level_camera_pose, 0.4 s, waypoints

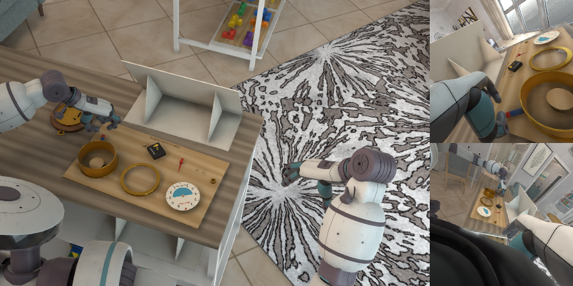R 325 1060 724, -1 100 0, -74 -1 67, 119, tips 21 -14 152, 30 130 154, 6 130 154. L -328 1237 1099, 5 100 2, -97 5 -24, 11, tips 24 -36 133, 26 -80 135, 8 -54 93. Base. Camera 2143, 4 76 65, 100 -6 0
R581765431499600500426499567119t500500500i500500500m500500500 L418809525505600502403505476011t500500500i500500500m500500500 B500500500

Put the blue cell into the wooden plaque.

L417811520505600500400505500011m501500500
